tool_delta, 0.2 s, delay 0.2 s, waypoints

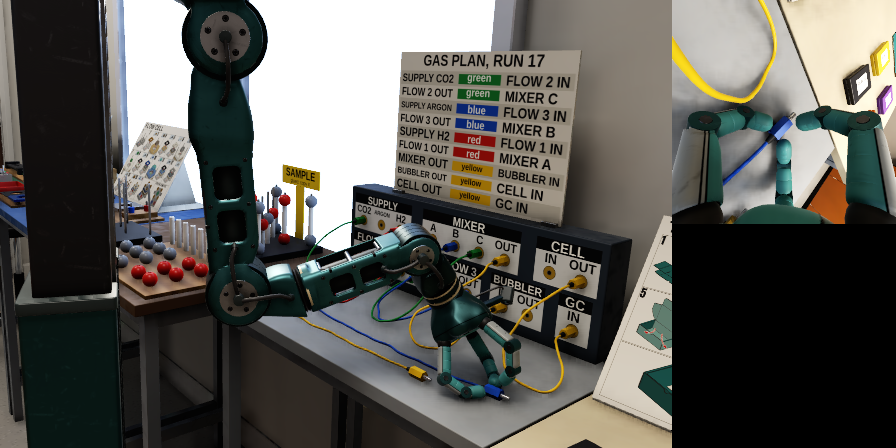R 253 445 880, 44 77 -47, -36 -32 -87, 30, tips 0 -23 136, 20 12 137, -21 12 137. Base. Camera 456, 1 22 98, 100 -3 0

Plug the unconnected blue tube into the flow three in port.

R499500501500500500485t500507501i492495500m508495500 B500500500
